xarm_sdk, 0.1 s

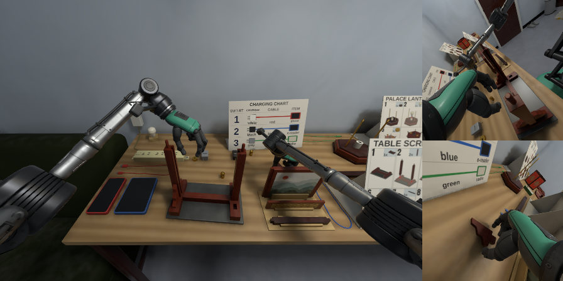R 627 -325 826, 1 -3 -100, 35 -94 3, 36, tips 15 11 124, 15 82 126, 6 43 74, -10 40 66, -21 39 60. L 515 66 1015, -14 -8 -99, 13 99 -10, 33, tips 15 -23 124, 24 -70 125, 6 -71 125, -10 -40 66, -22 -39 60. Base. Head 0 30. Camera 136 0 1334, 81 0 -59, 0 -100 0
right.set_servo_cartesian([626.6, -324.9, 826.2, 178.1, 0.2, 20.5])
right.set_gripper_position(323)
right.move_thumb(15.3, 11.3, 124.4)
right.move_index(14.8, 82.2, 125.5)
right.move_middle(6.5, 43.3, 73.9)
right.move_ring(-10.1, 39.9, 66.0)
right.move_little(-21.3, 38.8, 59.7)
left.set_servo_cartesian([514.9, 66.1, 1014.5, -174.3, -7.4, 171.5])
left.set_gripper_position(291)
left.move_thumb(15.1, -22.7, 124.3)
left.move_index(24.1, -70.3, 125.4)
left.move_middle(6.3, -70.7, 125.2)
left.move_ring(-9.9, -40.4, 66.3)
left.move_little(-21.5, -38.9, 59.5)
base.move(0.0, 0.0, 0.0)
head.move(0.0, 30.0)

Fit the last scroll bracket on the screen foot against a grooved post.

right.set_servo_cartesian([626.8, -324.9, 818.8, 178.1, 0.2, 20.5])
right.set_gripper_position(279)
right.move_thumb(15.3, 13.9, 124.4)
right.move_index(14.8, 77.2, 125.5)
right.move_middle(6.5, 43.5, 73.6)
right.move_ring(-10.3, 40.4, 65.9)
right.move_little(-21.0, 38.7, 59.8)
left.set_servo_cartesian([514.8, 66.2, 1014.6, -174.3, -7.4, 171.5])
left.set_gripper_position(293)
left.move_thumb(15.3, -22.9, 124.3)
left.move_middle(6.3, -70.8, 125.1)
left.move_little(-21.3, -38.9, 59.6)
